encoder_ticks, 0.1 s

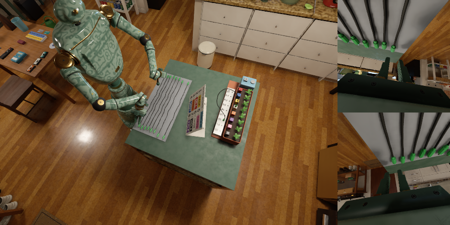R joints 58 27 -96 75 86 -126 13, 436 -304 948, 0 -69 -72, 100 2 -1, 22. L joints 56 13 -92 65 89 -136 20, 437 219 945, 0 71 -71, -100 1 1, 22. Torso joints 517. Base. Camera 939 -589 2093, -24 36 -90, 92 39 -9
2710,2350,960,2902,3023,609,2195,22,2681,2193,1000,2788,3066,502,2280,22,517,0,0,2048

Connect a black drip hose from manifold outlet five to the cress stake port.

2705,2344,960,2885,3008,625,2180,22,2677,2190,1001,2774,3049,519,2264,23,517,0,0,2048
